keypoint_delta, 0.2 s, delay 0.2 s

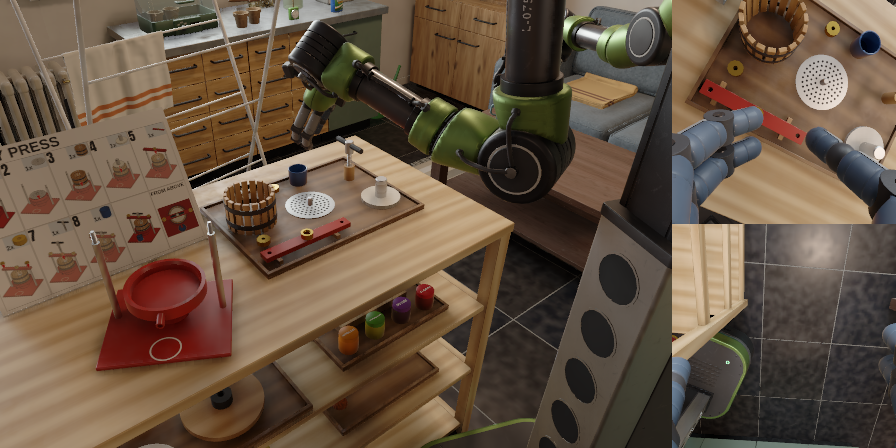R 488 575 1288, -4 100 4, 69 0 73, 126, tips 0 -75 146, 12 74 147, -12 74 147. L -50 449 963, -26 91 31, 49 -15 86, 29, tips 0 24 145, 12 -23 147, -12 -23 147. Base. Camera 718, 0 56 83, 100 0 0

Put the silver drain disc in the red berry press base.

R499499498501501502501500501 L499500498504499505499500497t500500500i500500500m500500500 B536450485
